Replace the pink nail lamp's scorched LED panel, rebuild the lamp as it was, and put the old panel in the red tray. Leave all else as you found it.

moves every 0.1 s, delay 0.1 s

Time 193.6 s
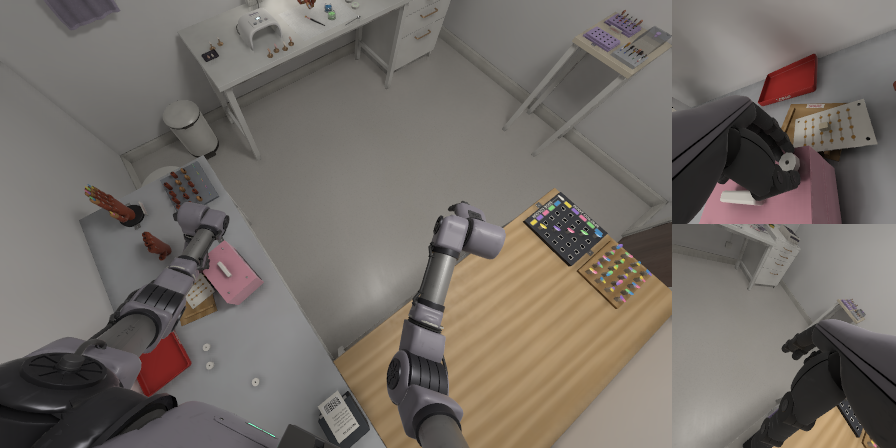C569 R582684320500600500538500593096t515488623i526605624m505606625r484606622l460602603e536643227 L381729303500600500535500594020t514474625i522438626m505439625r488458556l472461551e407642257

L500501500500540500500t501505499i501493499m500489499r500501505l500501505
L500500500500548500500t500501500m500494500r500502506
L500500500500552500500t500498500r500501506l500501505
L500500500501552500500
L500500500501552500500t500499500m500501500r500500503
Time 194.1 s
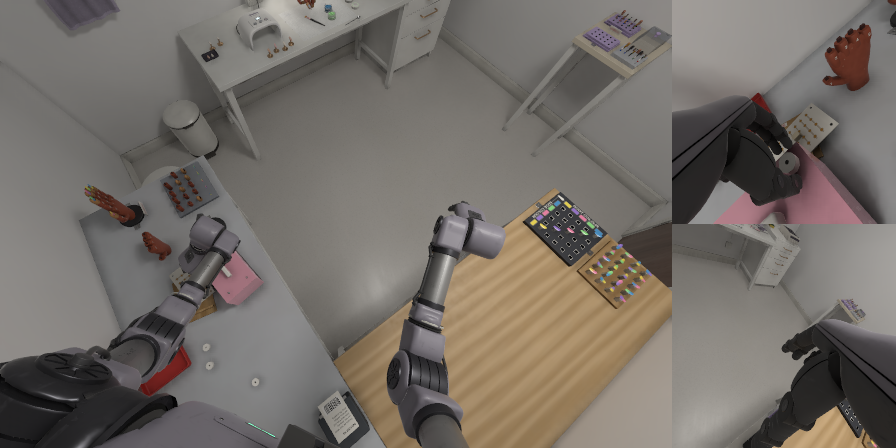C569 R582684320500600500538500593096t515488623i526605624m505606625r484606622l460602603e536642227 L381729303500600499589500545034t515478624i523430625m505429625r489460563l473462557e407646241

L500500500501553500500l500500501
L500500500501553500500
L500500501501552500500
L500500501501553500500
L501500500501552499500
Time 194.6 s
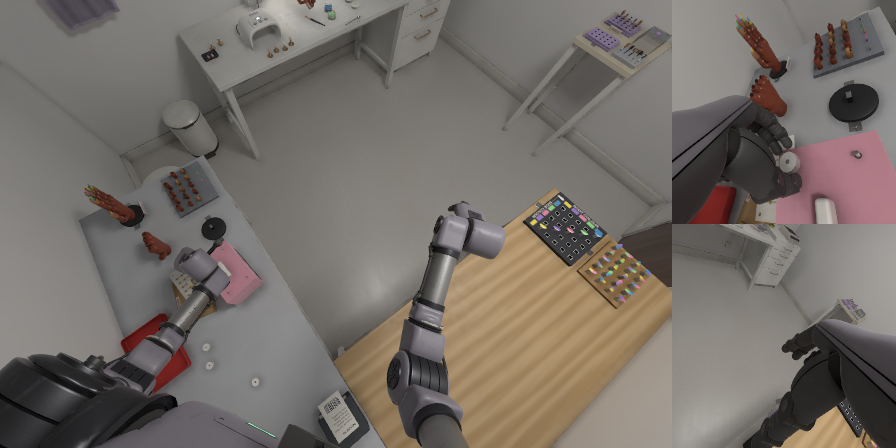C569 R582684320500600500538500593096t515488623i526605624m505606625r484606622l460602603e536642227 L381729304499600499588500452032t515477624i523430625m505430625r489460566l473462559e396642220

L501499500501553499500
L500499500501552499500
L500499500500543499500
L500499500500533499500
L501499501501521499500
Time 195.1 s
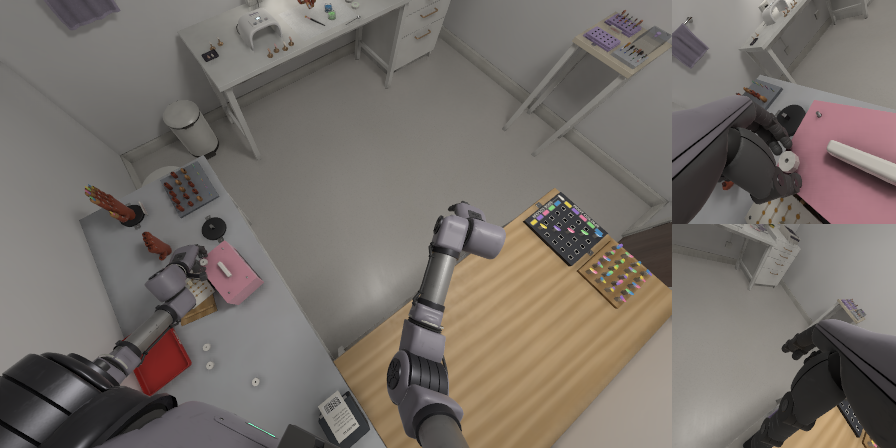C569 R582684320500600500538500593096t515488623i526605624m505606625r484606622l460602603e536642227 L382729303499600499515499401032t515477624i523430625m505430625r489460566l473462559e382632215

L500500501501509499500
hold
L500500500500500500500
hold
Li500499500
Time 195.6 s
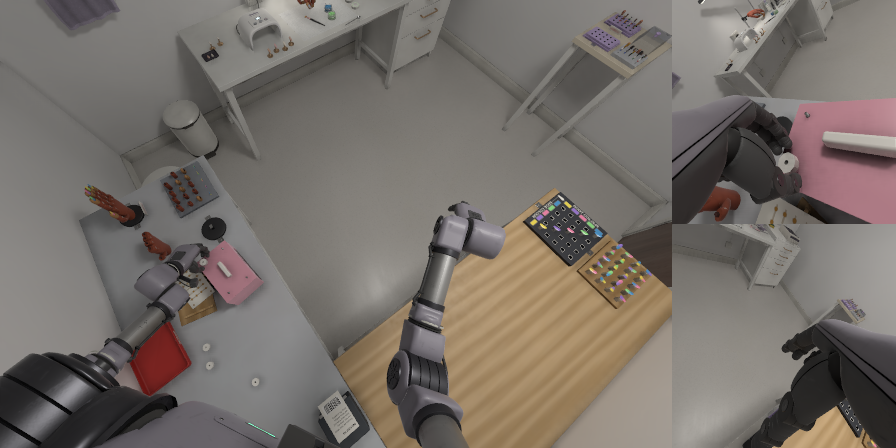C569 R582684320500600500538500593096t515488623i526605624m505606625r484606622l460602603e536642227 L382729304500600500496500400032t515477624i523430625m505430625r489460566l473462559e380630216

Lt500497500i500503500m500503500
Lt500496500i500504500m500505500
Lt500496500
Lt500496500i500504500m500505500
Lt500497500i500504500m500505500
Lt500496500i500504500m500505500
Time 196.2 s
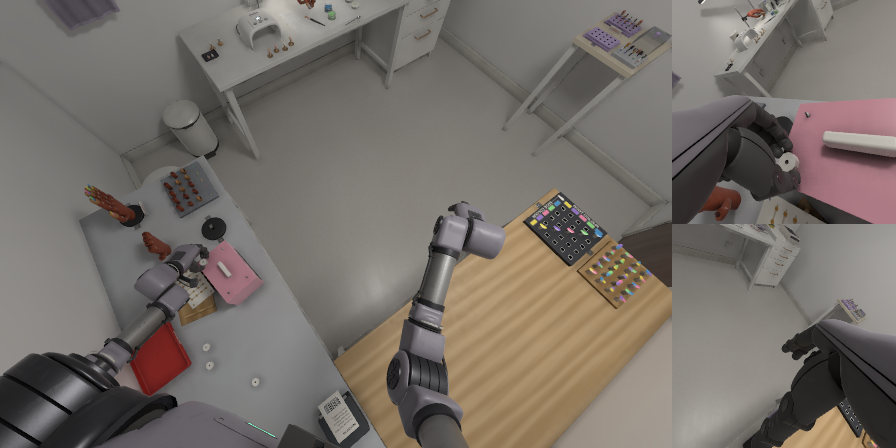C569 R582684320500600500538500593096t515488623i526605624m505606625r484606622l460602603e536642227 L382729304500600500496500400024t515473624i522434625m505435625r489460566l473462559e380630216

Lt500502500i500504500m500505500
Lt500502500i500504500m500501500
Li500504500m500499500
Li500504500
Lt500496499i500501499m500502499
Lt501492499i500503499m500505499r500499499l500500499
Li500502499r500500497l500500497
Li500503499m500504499
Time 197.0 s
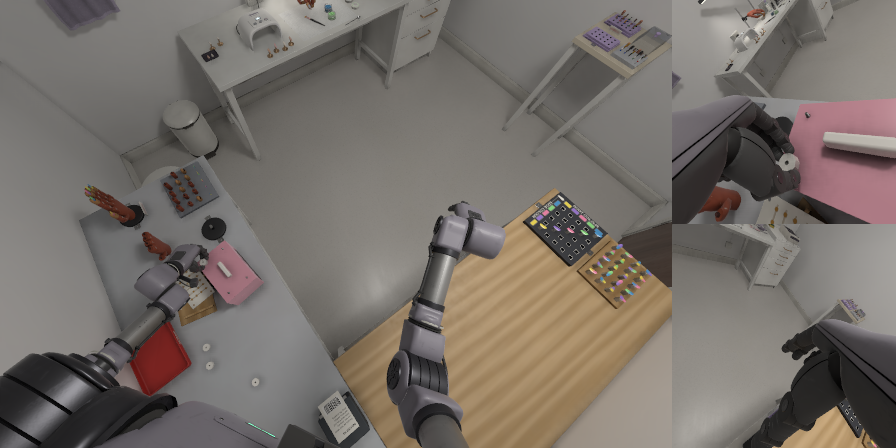C569 R582684320500600500538500593096t515488623i526605624m505606625r484606622l460602603e536642227 L382729304500600500496500400018t515472624i522440625m505439625r489460565l473462559e380630216

L499500500500493500500t500493498i500504499m500504498r500500497
L499501500499481500500t500491498i500505499m500505498r500500497l500500498
L499501500499470500500l500500498
L499501500500459500500t501490497i500505498m500506497r500500497l500500498
L499501500500451501500t501488497i500506498l500499498
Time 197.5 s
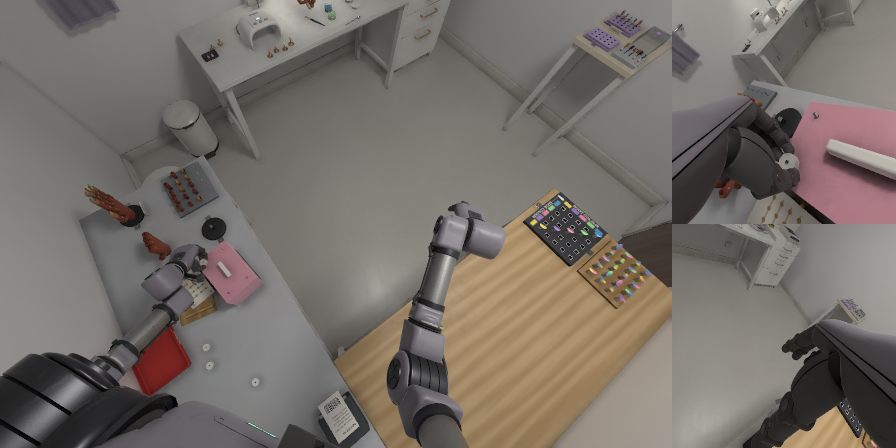C569 R582684320500600500538500593096t515488623i526605624m505606625r484606622l460602603e536643227 L382729304500600499521499402017t515471624i522440625m505439625r489460561l473462555e383633215

L498500500500448501500t501487496m500507497r500499497l500499498
L499500499500446500500l500499498
L499500499500447500500r500499498l500499498
L499500499499448501500r500499499
L499501499499448501500
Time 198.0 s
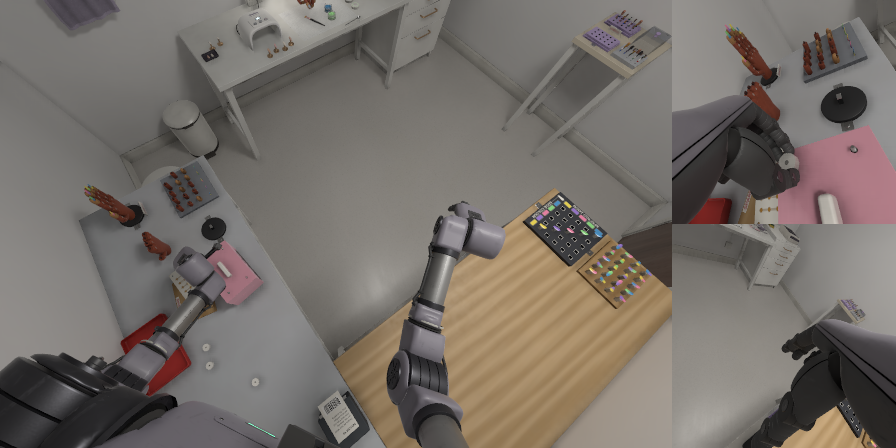C569 R582684320500600500538500593096t515488623i526605624m505606625r484606622l460602603e536643227 L381729304501600501592500460016t515471624i522441625m505440625r488459557l473461552e397643221

L499500499499448500500
L500500499499448500500r500499499l500499499
L500501499498447500500
L500500499499449500500
L500500499499450500500
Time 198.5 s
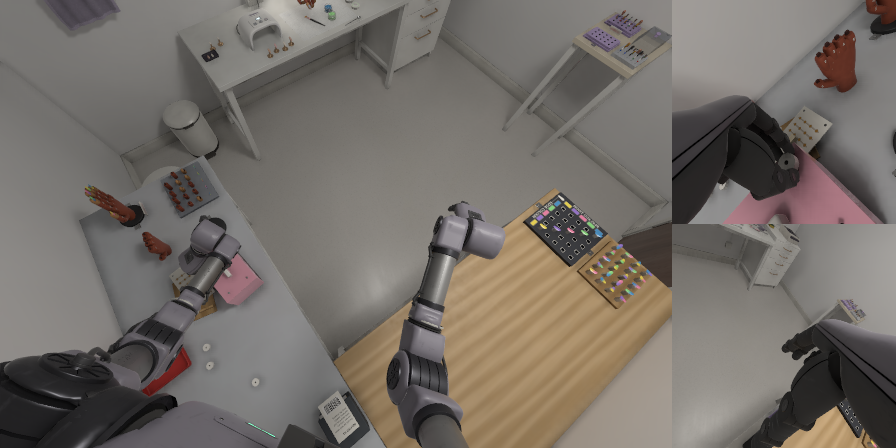C569 R582684320500600500538500593096t515488623i526605624m505606625r484606622l460602603e536643227 L381729303500600500585500553016t515471624i522441625m505440625r488458556l472460551e407646242

L501500499499458500500
L501500500499469499500
L500500500500484499500
hold
L501500500500500500500
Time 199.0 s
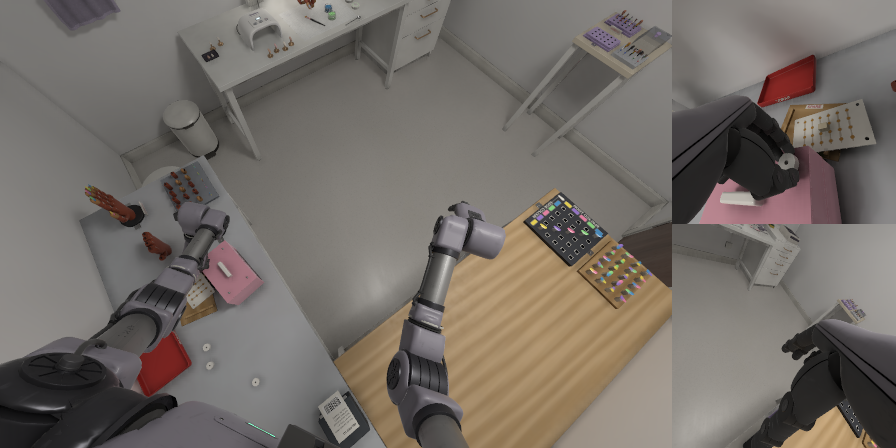C569 R582684320500600500538500593096t515488623i526605624m505606625r484606622l460602603e536643227 L381729303500600500534500594016t515471624i522441625m505440625r488457556l472460551e407642258

hold
Lt501492498i500504499m500504498
Lt500499500i500501500m500501500
Lt500501500i500499500m500499500
hold
Lt500501500i500499500m500499500
L500501500t500501500i500499500m500499500
L500501500500505500500t500504500i500496500m500496500
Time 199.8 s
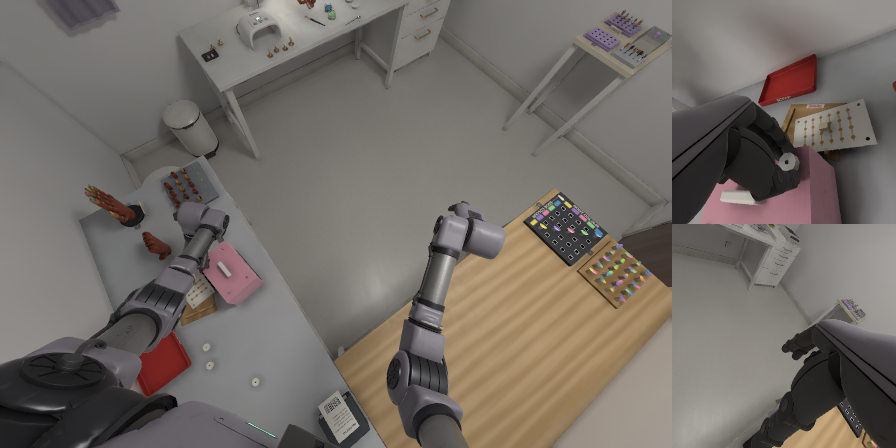C569 R582684320500600500538500593096t515488623i526605624m505606625r484606622l460602603e536642227 L381729303500600500534500594020t515473624i522439625m505438625r488457556l472460551e407642258

L500500500500518500500t500506500i501490500m500492500r500501504l500502503
L500500499500532500500t500504500i501492500r500501505l500501504
L500501499500543500500t500501500m500496500r500501505l500501505
L500500500501549500500i500499500r500501506l500501505
L500500500501553500500r500501505l500501504
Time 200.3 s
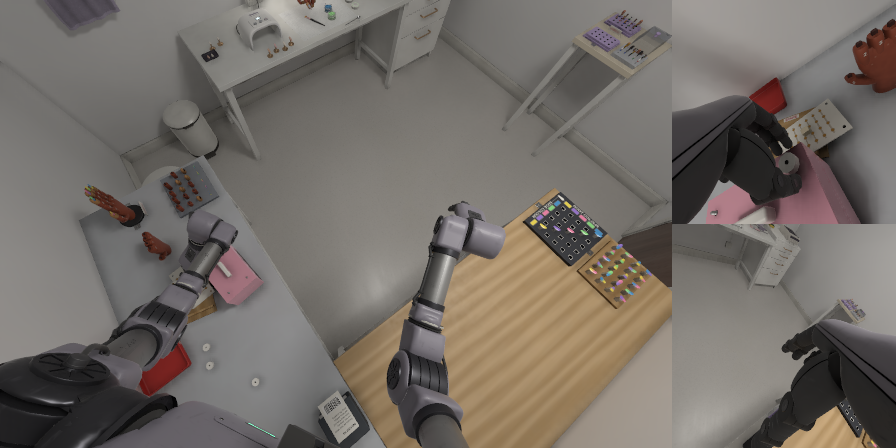C569 R582684320500600500538500593096t515488623i526605624m505606625r484606622l460602603e536642227 L381729303500600499577500564033t515477624i523430625m505430625r488459561l473461555e407645249

L500500500501552500500r500501504l500501503
L500500500501553500500
L500500501501552500500l500500501
L500500501501553500500l500500501
L500499501501553500500
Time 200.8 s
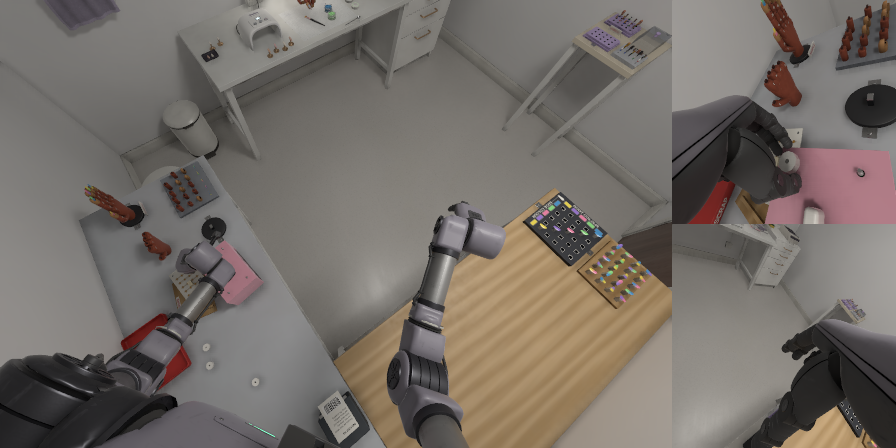C569 R582684320500600500538500593096t515488623i526605624m505606625r484606622l460602603e536642227 L381729303500600499596500473032t515477624i523430625m505430625r489460566l473462559e401645226

L500499500501552500500
L500500500501553499500
L501500500501552499500
L500499500501549499500
L500499500501540499500
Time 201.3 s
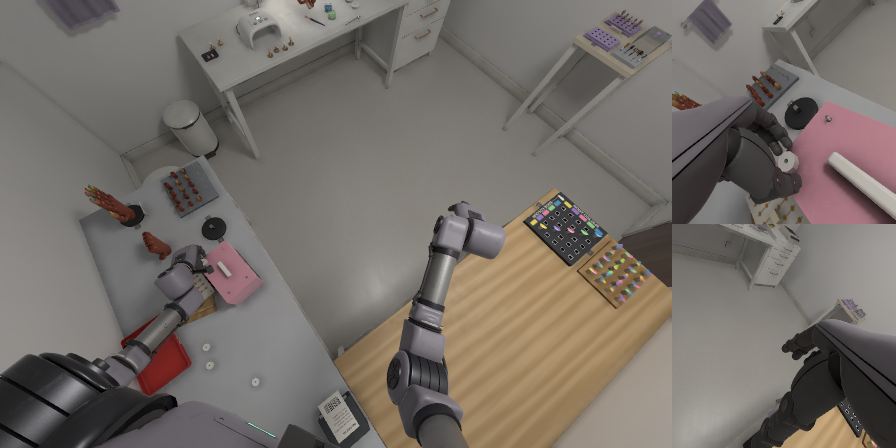C569 R582684320500600500538500593096t515488623i526605624m505606625r484606622l460602603e536642227 L382729303499600499533500406032t515477624i523430625m505430625r489460566l473462560e386635214

L499499501501530499500
L500500501501517499500
hold
L500500500500501500500
hold
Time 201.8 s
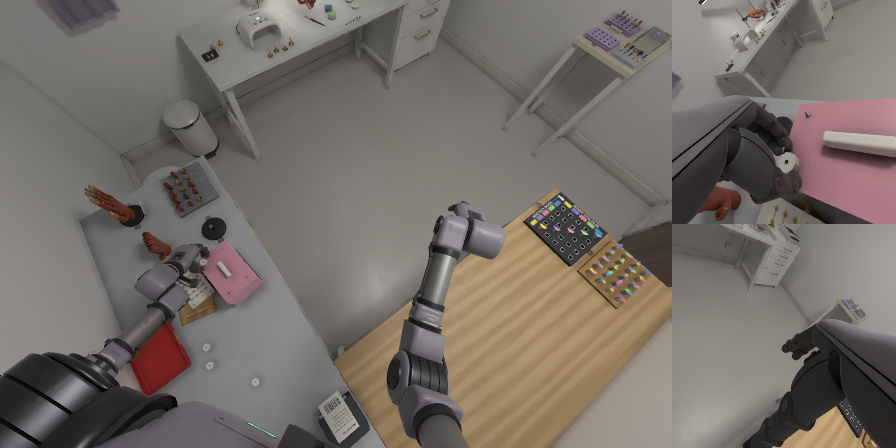C569 R582684320500600500538500593096t515488623i526605624m505606625r484606622l460602603e536642227 L382729303500600501496501400032t515477624i523430625m505430625r489460566l473462560e380631216

hold
Lt500499500i500502500m500502500
Lt500496500i500505500m500505500
Li499505500m500505500
Lt500496500i499505500m500505500
Lt500496500i499506500m500505500
Li499506500m500505500
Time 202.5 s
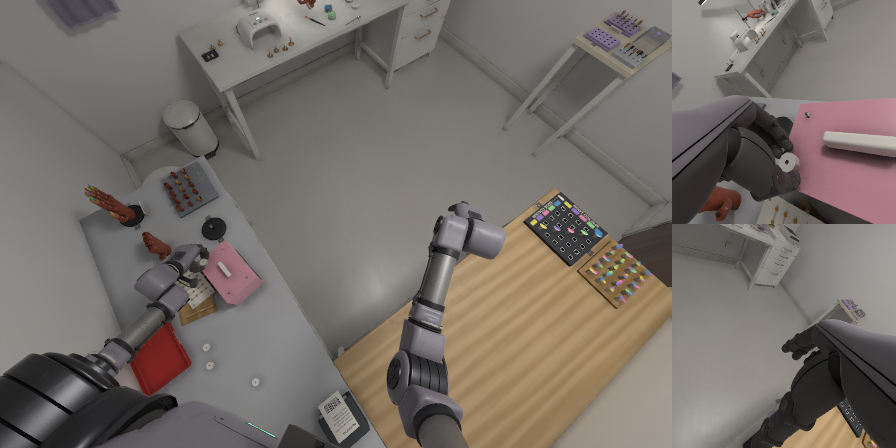C569 R582684320500600500538500593096t515488623i526605624m505606625r484606622l460602603e536642227 L382729304500600501496501400023t515473624i522435626m505435625r489460566l473462560e380630216

Lt500501500i499506500m500506500
Li500501500m500506500
Lt501496499i500503499m500501499
Lt501489498i500505498m500502498r500500498l500500498
L500500499499499500500t501487497i500506498m500503497r500500497
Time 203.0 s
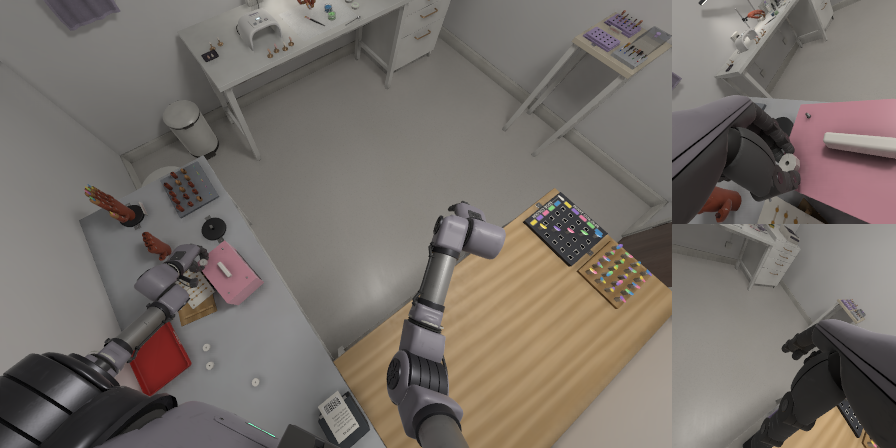C569 R582684320500600500538500593096t515488623i526605624m505606625r484606622l460602603e536643227 L382729304500600501496501400018t515473624i522439626m505440626r489460566l473462560e380631216

L499500499499489500500l500500497
L499500500499478500500i499507498m500505498r500500497
L499501500500466500500r500500497l500500498
L499500501500456500500t502489497i499508497m500506498l500500498
L499500500500449500500t502488497m500505498r500500497l500500498
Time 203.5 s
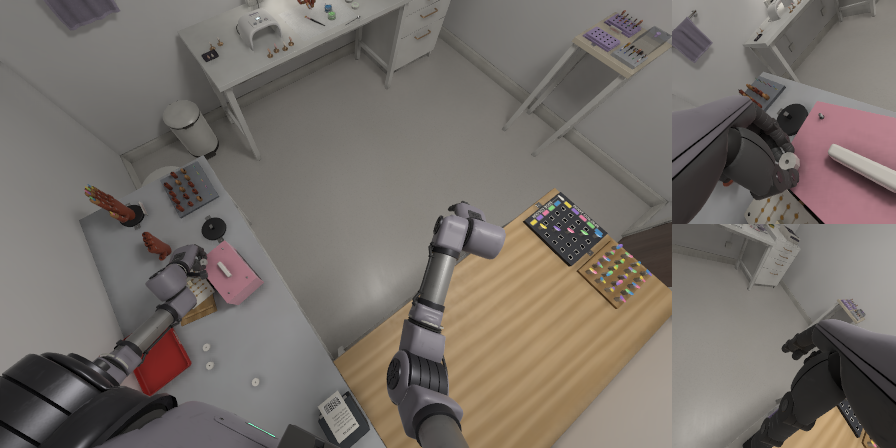C569 R582684320500600500538500593096t515488623i526605624m505606625r484606622l460602603e536642227 L381729304500600500533500406016t514471624i522439626m505440625r489460561l473462556e383633215

L499500500500447500500t502486496i499509497m500505498l500500498
L499500500500448501500t502485496m500505498r500499497l500499498
L499500500499448501500l500499498
L499500500499448500500l500499498
L499500500499447500500r500499499l500499498
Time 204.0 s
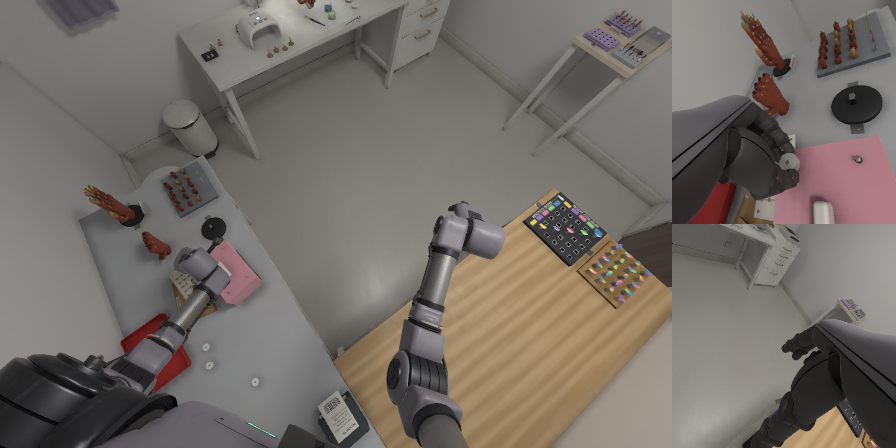C569 R582684320500600500538500593096t515488623i526605624m505606625r484606622l460602603e536643227 L381729304500600500597500474016t514471624i522440625m505441625r488459557l473461553e398643222

L500500500499447500500
L500500500499448500500
L500500500499448500500
L500500500499447500500
L500500500499453500500
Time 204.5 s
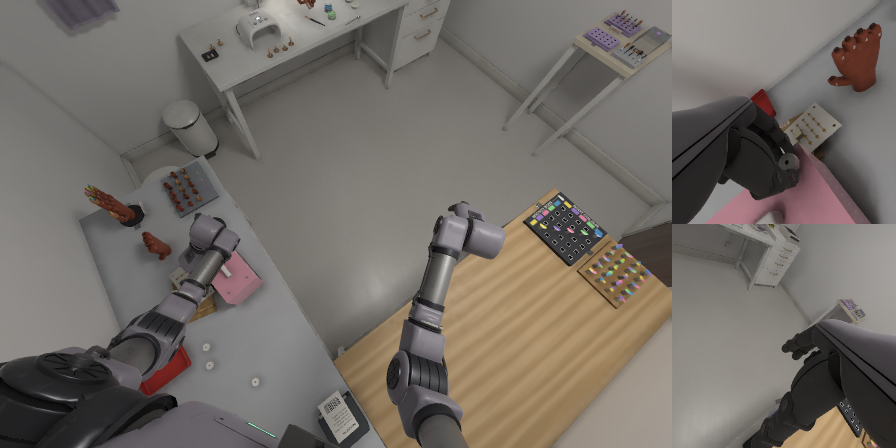C569 R582684320500600500538500593096t515488623i526605624m505606625r484606622l460602603e536643227 L381729303500600500575500566016t514471624i522440625m505441625r488458556l472460551e407646244

L500500500499460499500
L500500500500473499500
L500500500500488499500t504487497i499507498m500504499r500499499l500499500
Lt504489497
Li499506498
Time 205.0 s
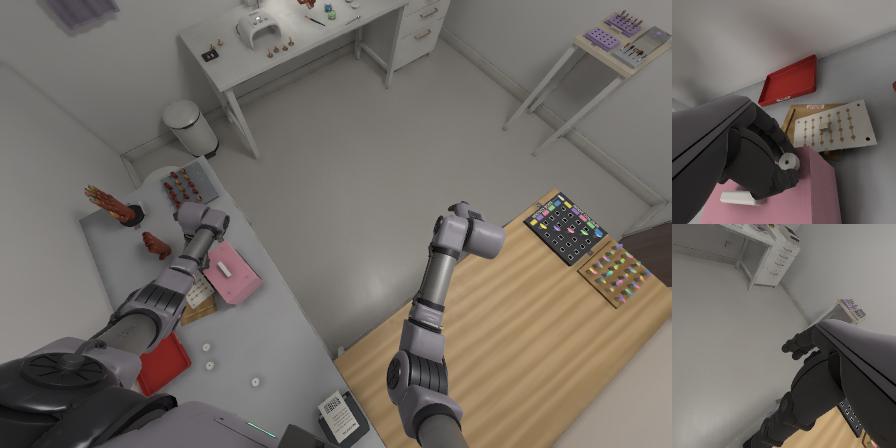C569 R582684320500600500538500593096t515488623i526605624m505606625r484606622l460602603e536643227 L381729303500600500535500594016t514471624i522439626m505441625r488458556l472460551e407642258

L499500500500500500500t503490498m500503499
Lt501495499i500503499m500502499
Lt499500500i500500501m500499500
Li500499500
L500501500500499500500t500501500m500499500
L500501500i500499499m500499500
L500500500500500500500t501501500i500498500m500498500
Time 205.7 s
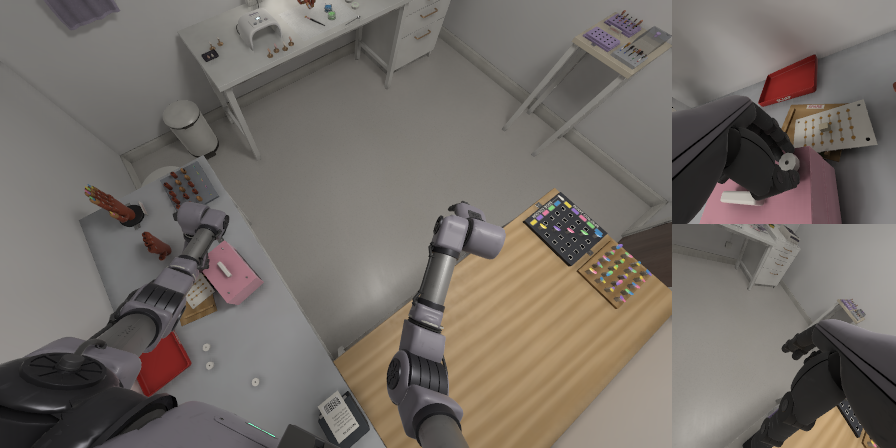C569 R582684320500600500538500593096t515488623i526605624m505606625r484606622l460602603e536642227 L381729303500600499534501594019t514473624i522438626m505439626r488457555l472460551e407642258

L500500500500509500500t501505500i501494500m500493500r500501501l500501501
L500500500500523500500t501507500i501492500m500491500r500501505l500501504
L500501500500536500500t500505500r500502508l501502505
L500501500500546500500t500501500i500497500r500502508l501502506
L500500500501551500500t500498500m500499500r500501505l500501504
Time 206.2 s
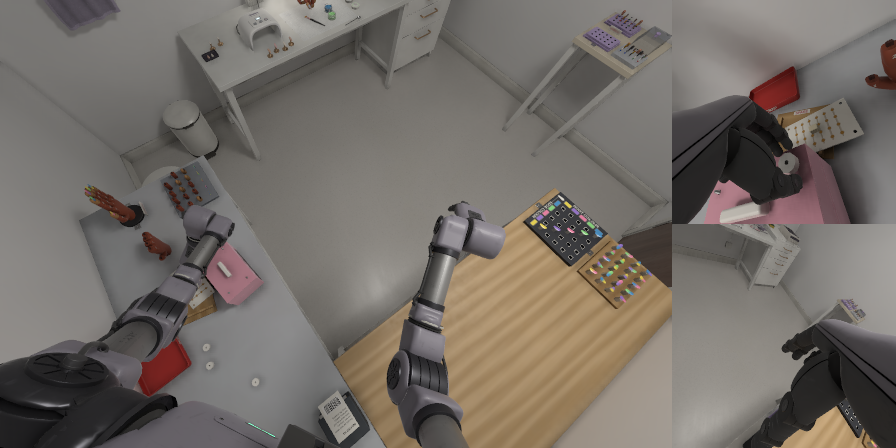C569 R582684320500600500538500593096t515488623i526605624m505606625r484606622l460602603e536642227 L381729303500600499561501579033t515479624i522430626m505431626r488459560l473461554e407644252

L501500500501553500500r500500503l500501503
L501500500501552500500
L500500501501552500500r500500501l500500501
L500500500500552500500
L500500500501553500500
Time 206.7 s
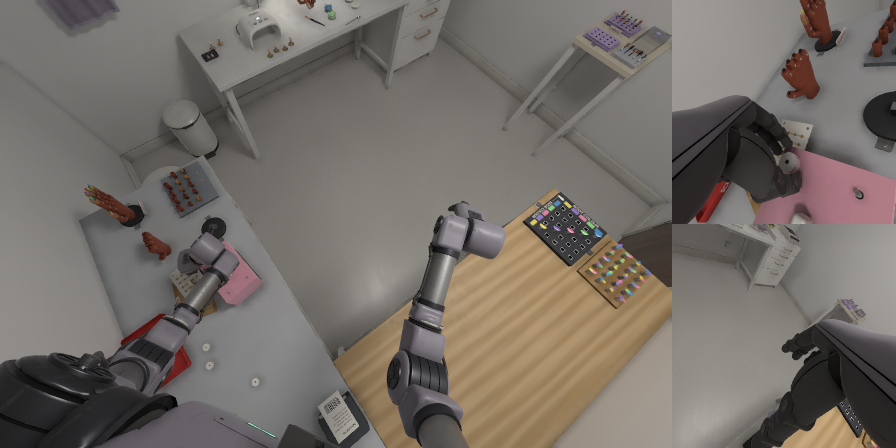C569 R582684320500600500538500593096t515488623i526605624m505606625r484606622l460602603e536642227 L381729303500600499600500497032t515477624i523430626m505430626r489459566l473463559e403646229

L500500501501552499500
L500499500501553499500
L501499500501552499500
L501500499501554499500
L500500500501546499500
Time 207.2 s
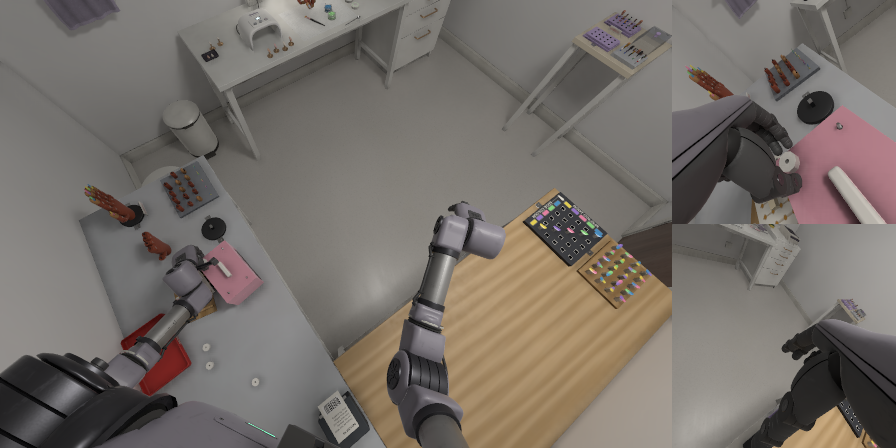C569 R582684320500600500538500593096t515488623i526605624m505606625r484606622l460602603e536642227 L381729303499600499553500415032t515477624i523430626m505430626r489460566l473462559e388636215

L500499501501537499500
L500499501501526499500
L500499501501513499500
L500500500500504500500
hold
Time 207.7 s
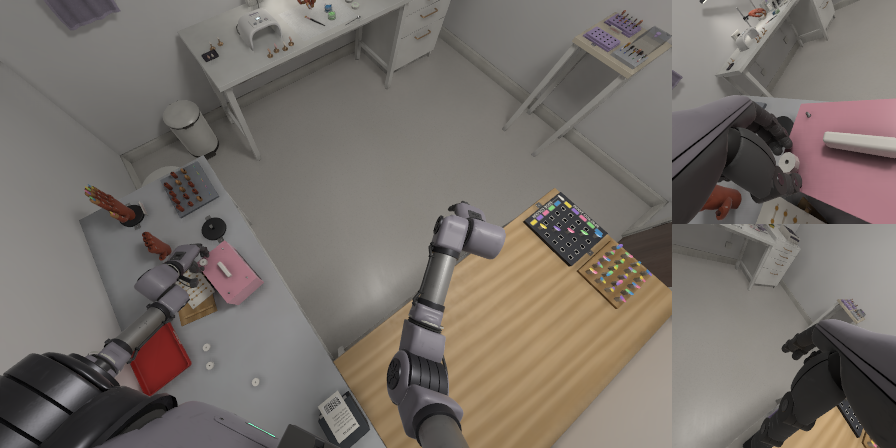C569 R582684320500600500538500593096t515488623i526605624m505606625r484606622l460602603e536642227 L382729304500600501496501400032t515477624i523430626m505430626r489460566l473462559e380630216

L500500500
Lt500497500i500504500m500503500
Lt500495500i499506500m500506500
Lt500495500i499506500
Lt500495500i499506500m500506500
Lt500496500i499506500m500506500
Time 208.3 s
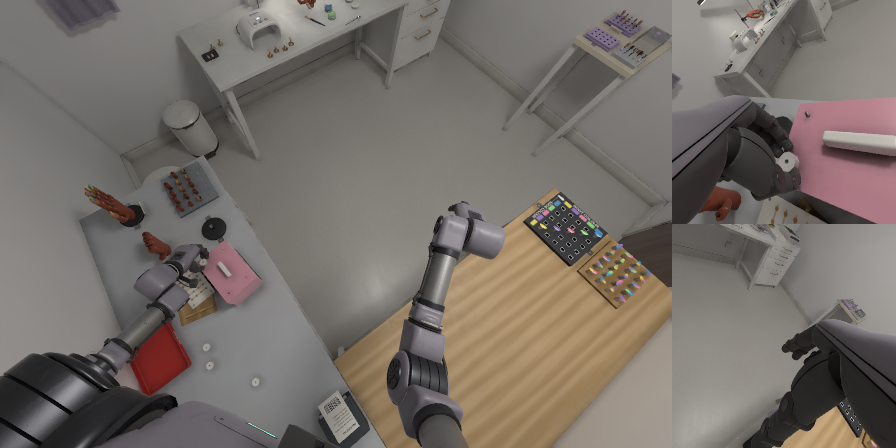C569 R582684320500600500538500593096t515488623i526605624m505606625r484606622l460602603e536643227 L382729303500600500495500400023t515473624i522435626m505434626r489460566l473462559e380630216

Lt500501500i499507500m500506500
Lt500501500i500502500m500503500
Lt500493498i500504498m500502498
Lt501486497i500505498m500503498r500500497l500500498
Lt501483495i499508497m500506497
